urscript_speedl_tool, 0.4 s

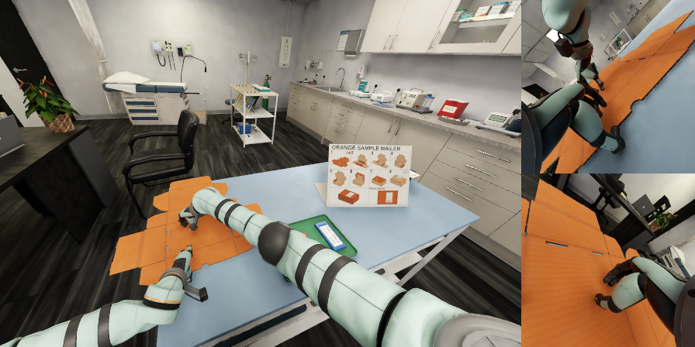R -246 574 450, -1 100 1, -91 -1 41, 25, tips 14 25 103, 17 62 104, 4 64 104. L -195 580 304, -1 94 34, 21 34 -92, 26, tips 13 -13 91, 13 -66 92, 5 -36 63. Base. Head -23 26. Camera 587, 3 56 83, 100 -6 0

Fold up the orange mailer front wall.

speedl(in_tool([0.001, -0.001, 0.000, 0.00, 0.00, 0.00]), a=5) # right
rq_move(121) # right
set_thumb([0.000, 0.000, 0.000]) # right
set_index([0.000, 0.000, 0.000]) # right
set_middle([0.000, 0.000, 0.000]) # right
speedl(in_tool([-0.005, -0.021, 0.007, 0.00, 0.00, 0.00]), a=5) # left
rq_move(176) # left
set_thumb([0.000, 0.000, 0.000]) # left
set_index([0.000, 0.000, 0.000]) # left
set_middle([0.000, 0.000, 0.000]) # left
set_base([0.000, 0.000, 0.000])
set_head([0.00, 0.00])
